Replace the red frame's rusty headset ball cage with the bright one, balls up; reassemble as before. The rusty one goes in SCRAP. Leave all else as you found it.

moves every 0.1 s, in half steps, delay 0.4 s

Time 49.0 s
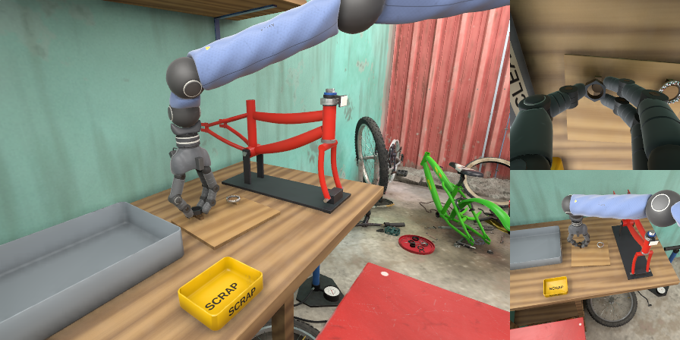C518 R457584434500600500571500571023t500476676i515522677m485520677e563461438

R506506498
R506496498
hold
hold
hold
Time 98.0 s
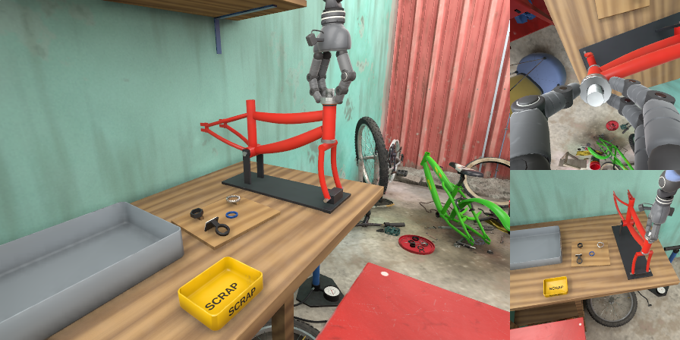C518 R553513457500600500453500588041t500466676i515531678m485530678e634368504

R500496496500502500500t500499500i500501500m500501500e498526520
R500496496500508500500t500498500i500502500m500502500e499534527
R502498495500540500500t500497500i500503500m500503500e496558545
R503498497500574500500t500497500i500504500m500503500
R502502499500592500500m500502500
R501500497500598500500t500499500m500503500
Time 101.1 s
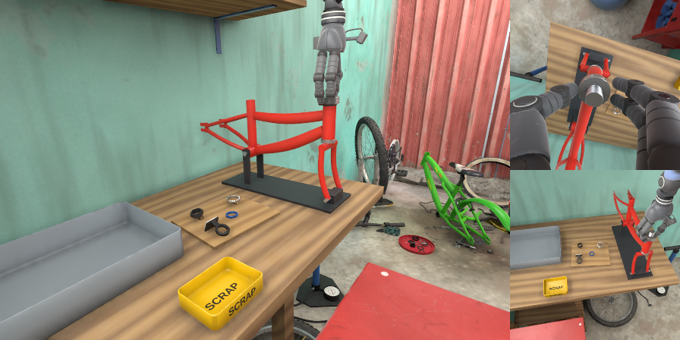C518 R553514457500600500445500417053t500462676i515536678m485537678e632398525

R500498496501588502500t500505500i500495500m500494500e497512503
R500498496500552500500t500501500i500500501m500499500e500500500
R500496496t500507498i500496499m500495498e502486495
Rt500516495i500490497m500489496e504482494
R501496497500490500500t500523493i500484495m500484495e504482494
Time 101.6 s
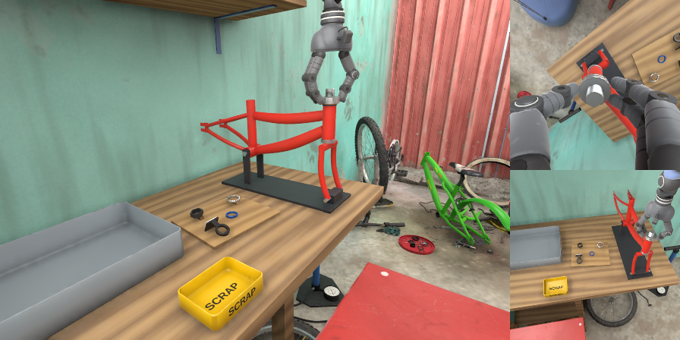C518 R553513458500600500400500490047t500464677i515533678m485533678e632402526

R501496497500456500500i500486496e504484494
R501494497500420500500t500522493i500486496m500484496
R501494497500404500500
R500496496500402500500e502486495
R500496496500402500500
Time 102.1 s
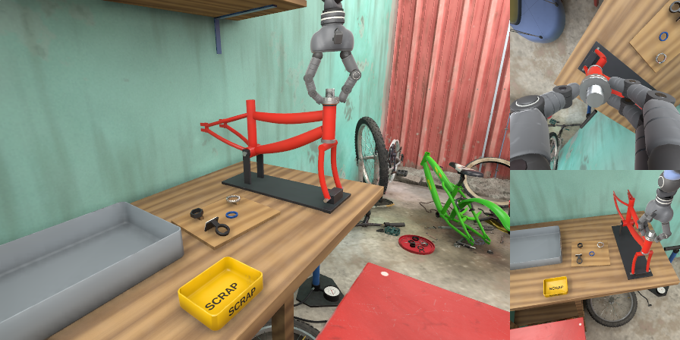C518 R553514457500600500401500511042t500466676i515530677m485530677e632398524

R500494496500404500500e501484493
R500494496500404500500
R500496496500404500500e500484491
R500496496500406500500e499500498
R500494496500410500500
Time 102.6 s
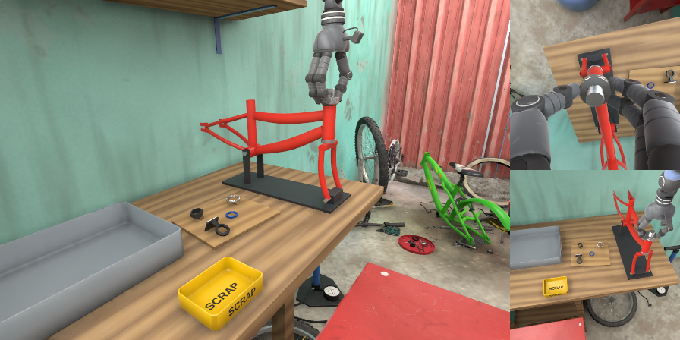C518 R553514458500600500424500435041t500466676i515530677m485530678e632394523

R500496496500408500500
R500496496500404500500
R500494496500404500500e500484491
R502496495500400500500
R502496495502400499500e500482489
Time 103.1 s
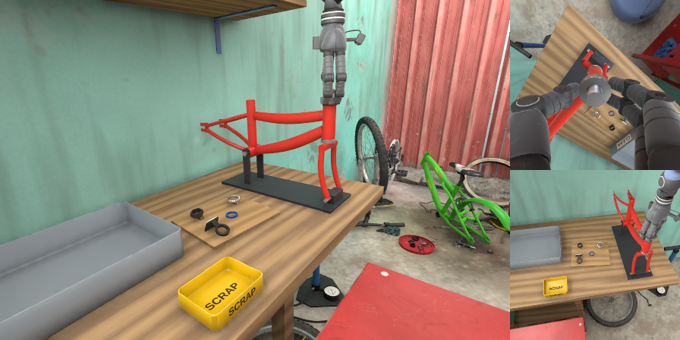C518 R553514458500600500500500400041t500466676i515530677m485530678e633391521

R502496495500400500500
R502496495500400500500e502482488
R502496495500400500500
R502496495500400500500
R502496495500398500500e502482488
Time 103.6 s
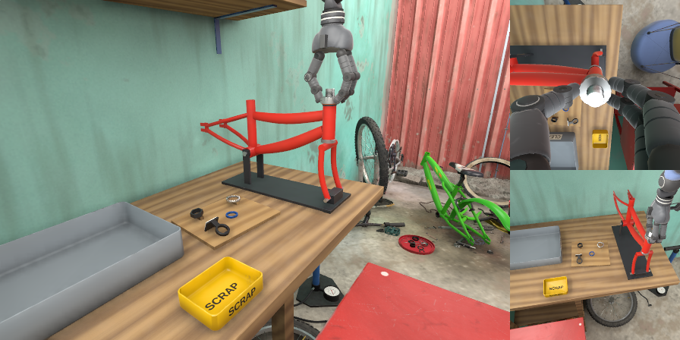C518 R553514458500600500579500438041t500466676i515530677m485530678e633387519

R502496495500398500500
R502494495500400500500
R502494495500400500500e500480485
R503494497500400500500
R503494497500400500500
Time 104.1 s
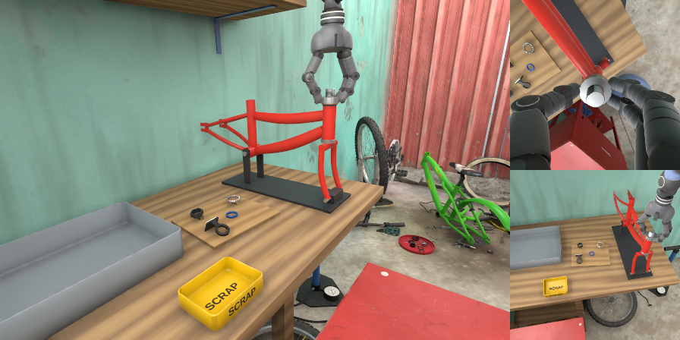C518 R553514458500600500597500526041t500467676i515530677m485530678e633382516

R503494497500398500500e499482483
R503494497500400500500
R503492497500400500500
R503492497500402500500e501478482
R503492497500430500500
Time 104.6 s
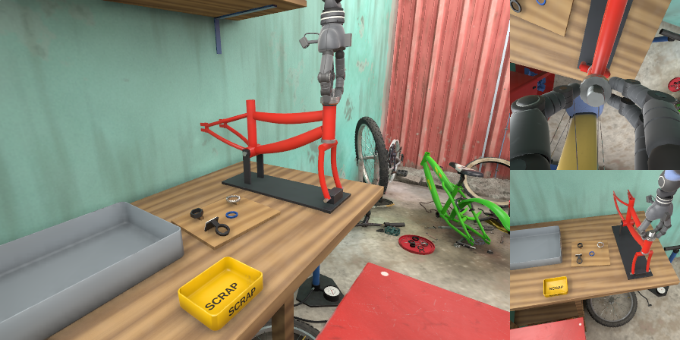C518 R553513457500600500538500593041t500467676i515530677m485530678e633376511

R501492497500468500500
hold
hold
R501498497500500500500
hold
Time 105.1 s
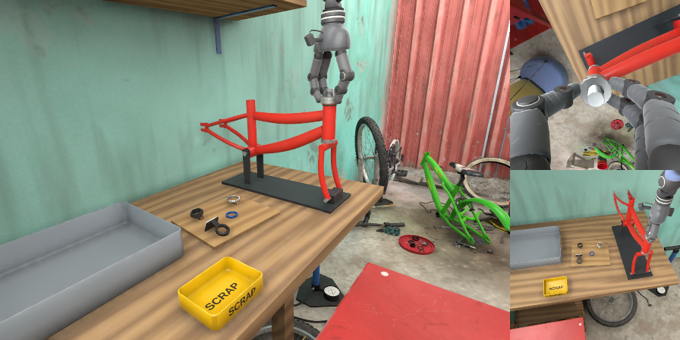C518 R553513457500600500456500590041t500467676i515530678m485530678e634370506

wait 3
R501494497t500511497i500493498m500491498e500512511
R501494497500502500500t500501500i500499500m500499500e501520517
Rt500498500i500501500m500501500e500524520
R503496497500508500500t500498500i500503500m500503500e498524520
R503498497500540500500t500497500i500504500m500504500
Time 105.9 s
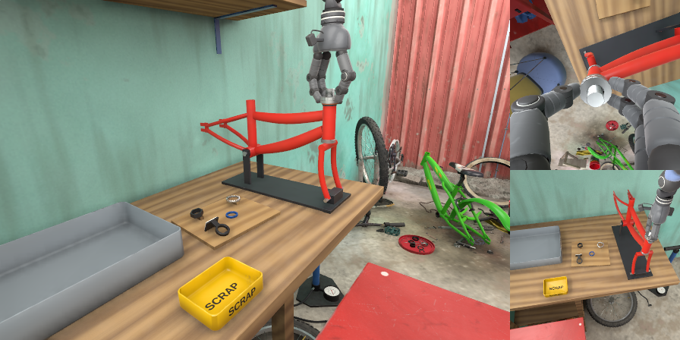C518 R553513457500600500453500588041t500467676i515530678m485530678e633370506

R503498497501576502500
R501498497501596502500i500502500
R500498496500600500500i500502500m500503500e496526517
R501498497500600500500m500502500
R500498496500600500500
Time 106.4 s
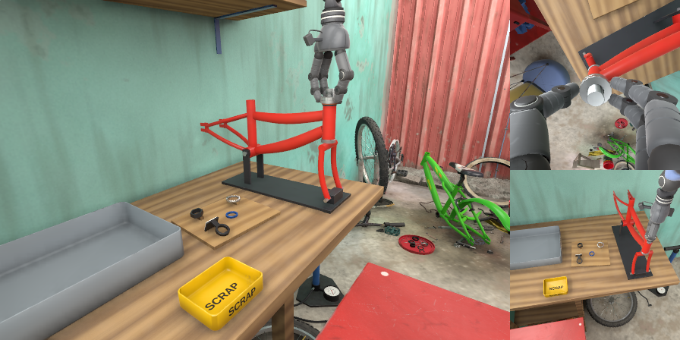C518 R553513457500600500472500596049t500463676i515534678m485534678e634374511

R501498497500600500500i500501500e498524516
R501498497500600500500
R503496497503600501500
R503496497503602501500e500522515
R501498497500602500500
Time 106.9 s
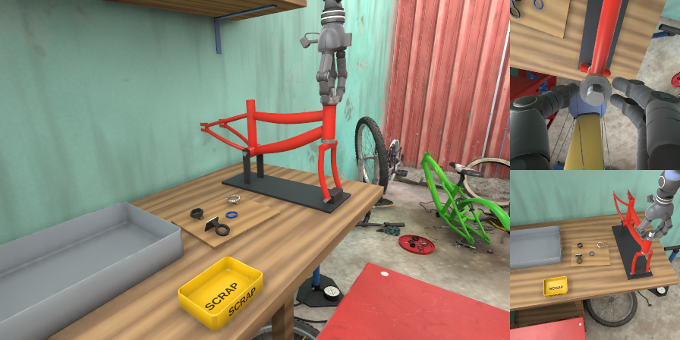C518 R553513457500600499559501580052t500462676i515536678m485537678e633381515

R500498496500600500500e499522513
R501498497500598500500
R501496497500598500500e498520512
R501496497500596500500
R501498497501592502500
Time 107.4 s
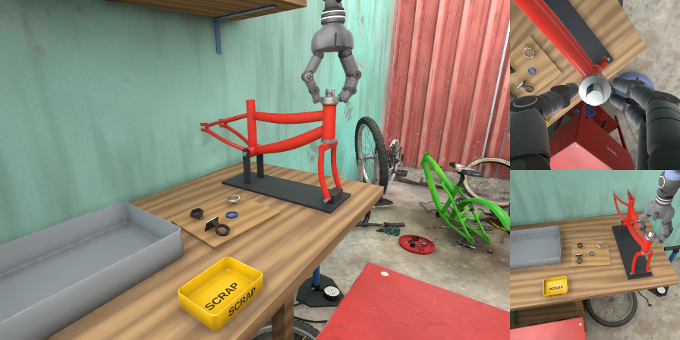C518 R553513457500600500600500501053t500462676i515537678m485537678e633386519

R501498497501590502500e500508504
R501498497500592500500e499498498
R502496495500594500500
R500496496500596500500e497518508
R502498499500596500500
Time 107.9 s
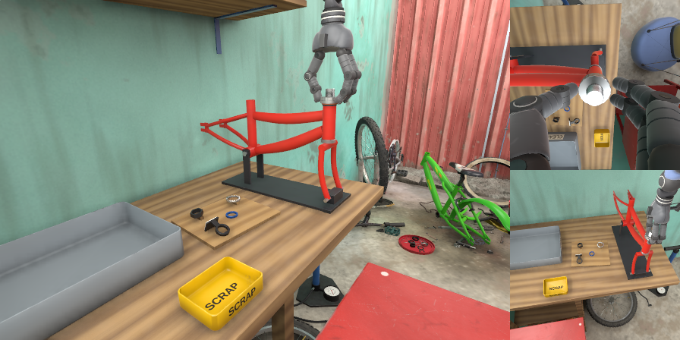C518 R553513457499600500564500423053t500462676i515537678m485537678e633392522

R502498499500596500500e498522510
R501498497500596500500
R500496496500598500500e497520508
R502498495501596502500
R503498497503594501500e499516507
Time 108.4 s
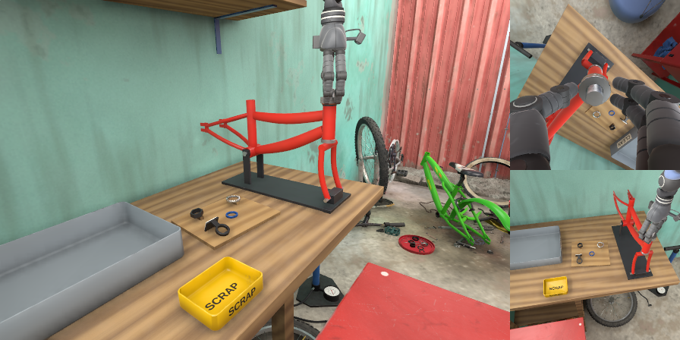C518 R553513458500600500483500401053t500461677i515537678m485537678e633393522

R503496497500596500500t500502500i500498500m500497500
R501496497500596500500t500505500i500495500m500494500e500516509
R501498497500598500500
R501498497500582500500t500505500i500495500m500495500e501512506
R501498497500544500500t500502499i500499500m500498499e502498499
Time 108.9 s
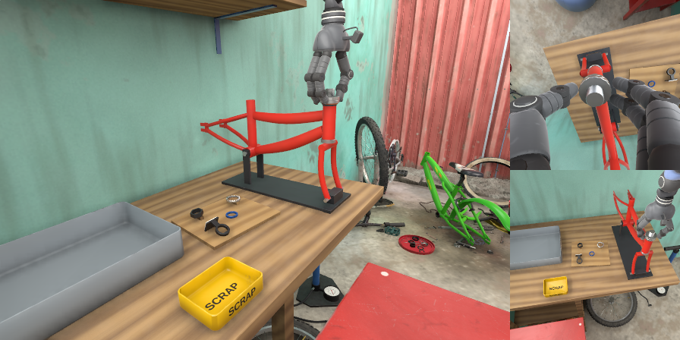C518 R553513458500600500413500451053t500461677i515537678m485537678e632398524

Rt500510498i500494499m500492498e504484494
Rt500518495i500488497m500486496e504482494
R501496497500484500500t500522493i500485496m500484495e504484494
R501496497500448500500
R500496496500416500500t500522492i500484495m500483495e502486495
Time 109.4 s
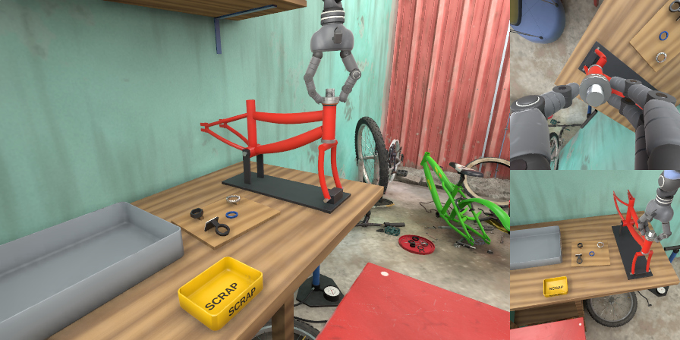C518 R553513458500600500401501513045t500465677i515532678m485532678e632399525

R500496496500402500500t500522493
R500496496500402500500i500484496e501484493
R500496496500404500500
R500496496500408500500
R500496496500410500500
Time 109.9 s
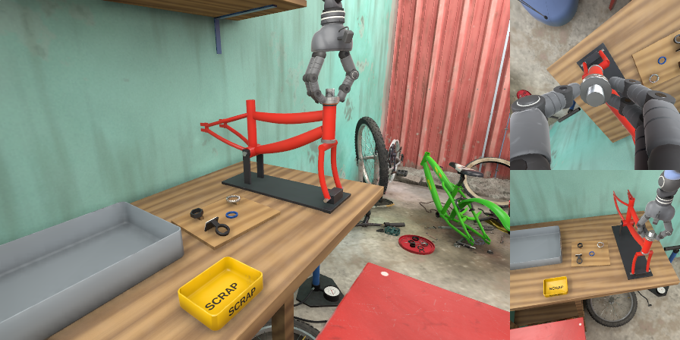C518 R553513458500600500404500471041t500467676i515530678m485530678e632394523

R500496496500410500500
R500496496500406500500
R502496495500404500500
R502496495500404500500e500486491
R502496495500404500500
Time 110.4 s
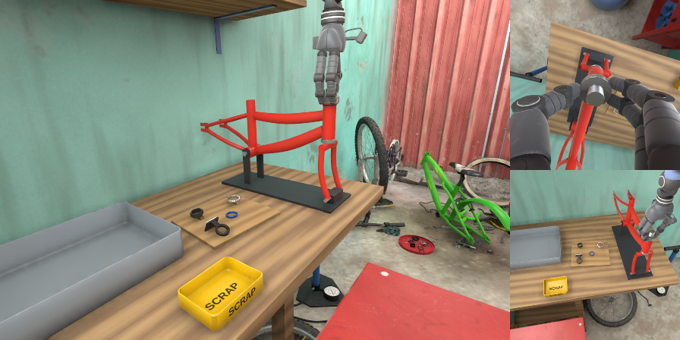C518 R553513458500600500460500408041t500467676i515530678m485530678e633391521

R502496495502402499500
R502496495500400500500e500484489
R502496495500400500500
R502496495500400500500
R503496497500400500500e502484488
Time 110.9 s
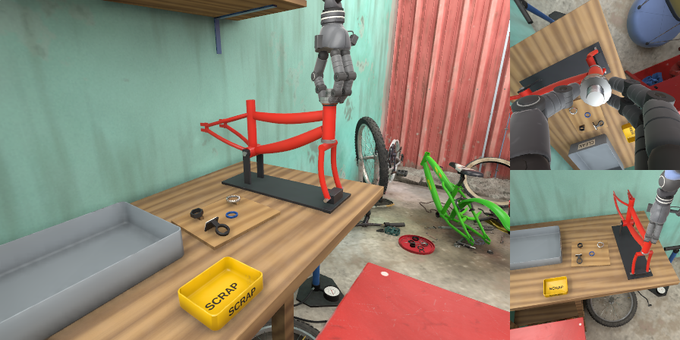C518 R553513458500600500546500411041t500467676i515530678m485530678e633387519

R503496497500400500500
R502496495500400500500e501482487
R503496497500400500500
R503496497500398500500e500480485
R503496497500400500500
